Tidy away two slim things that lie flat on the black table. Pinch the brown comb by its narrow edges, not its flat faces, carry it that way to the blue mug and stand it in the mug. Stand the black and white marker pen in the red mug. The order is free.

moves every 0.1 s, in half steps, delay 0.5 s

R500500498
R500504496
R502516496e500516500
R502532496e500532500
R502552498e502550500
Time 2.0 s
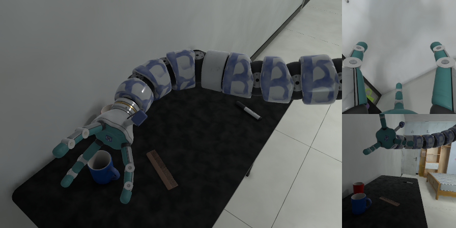C546 R462606310466507406409473531142t500418647i571541647m429541647e552595367

R500562498e500556502
R500560498e500556502
R500558498e500556502
R502556498e500558500
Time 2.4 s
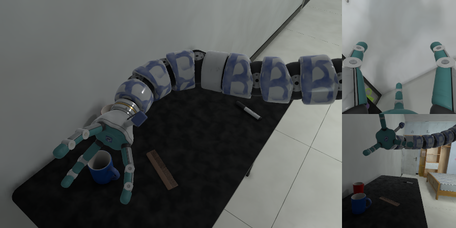C546 R462609310466507406409473531142t500418647i571541647m429541647e552597368

R502554498e500556500
R500552498e500554500
R500552498e500554502
R500548498e500554500
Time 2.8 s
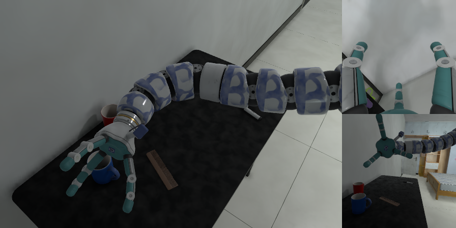C546 R462619310466507406409473531142t500418647i571541647m429541647e552606368

R502534498e500544498
hold
hold
hold
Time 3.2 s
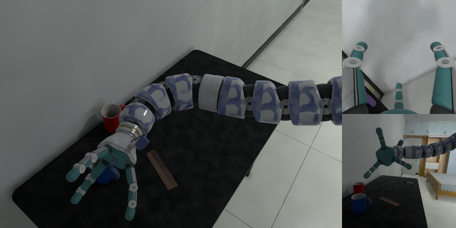C546 R462627310466507406409473531142t500418647i571541647m429541647e552615368

hold
R504510520506502504500t500511500i491495500m509495500
R510522545513506511500t500512500i490494500m510494500
R522530572521510518500t500511500i491495500m509495500
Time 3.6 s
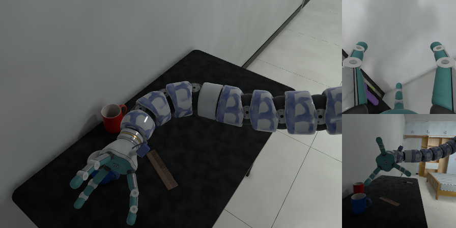C546 R462632310466507406409473531142t500418647i571541647m429541647e552621367

R531534587526512522500t500507499i491495499m509495499
R541534588530512522500t500506500i491495500m509495500
R545532584532512523500t500505500i491495500m509495500
R546528580534512523500t500506500i490494500m510494500
R552528578536510525500t500507500i490494500m510494500
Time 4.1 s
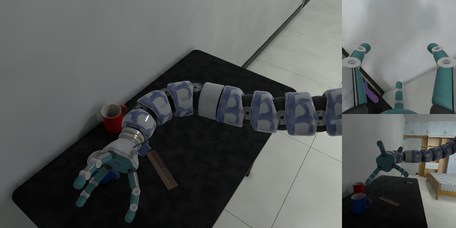C546 R463634314464509407410469532127t500429647i562536647m438536647e554624367

R556526581542510527500t500508500i490494500m510494500
R564526581548510528500t500508500i490494500m510494500
R568526584554510528500t500508500i490494500m510494500e556526480
R570522584560510527500t500508500i489494500m511494500e558522483
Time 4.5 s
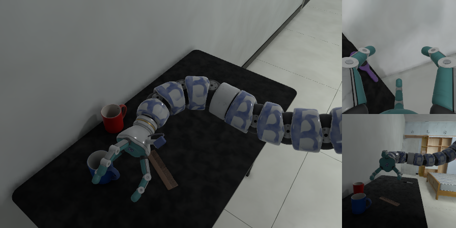C546 R469639328456519413418452531106t500436647i552530647m448530647e562631365

R574524584566508525500t500508500i491495500m509495500
R576524582570506524500t500511500i495497500m505497500
R574522580572504522500t500512500i497498500m503498500
R574522576575502520500
